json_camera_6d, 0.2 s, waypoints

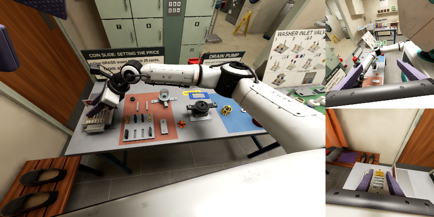R -296 1 456, -78 45 43, -11 -78 62, 48. L -120 -85 99, 85 7 52, 31 73 -61, 128. Base. Head -13 52. Camera 452, 0 -62 -78
{"right": {"position": [-0.296, 0.001, 0.456], "rotation": [-0.619, -0.431, -0.657, -0.111, -0.779, 0.617], "gripper": 0.048}, "left": {"position": [-0.120, -0.085, 0.099], "rotation": [0.420, -0.681, -0.600, 0.310, 0.729, -0.610], "gripper": 0.128}, "base": [0.000, 0.000, 0.000], "head": [-0.221, 0.900]}

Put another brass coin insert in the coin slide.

{"right": {"position": [-0.260, -0.006, 0.454], "rotation": [-0.618, -0.432, -0.656, -0.112, -0.778, 0.618], "gripper": 0.048}, "left": {"position": [-0.120, -0.085, 0.099], "rotation": [0.420, -0.681, -0.600, 0.310, 0.729, -0.610], "gripper": 0.128}, "base": [0.000, 0.000, 0.000], "head": [-0.222, 0.900]}
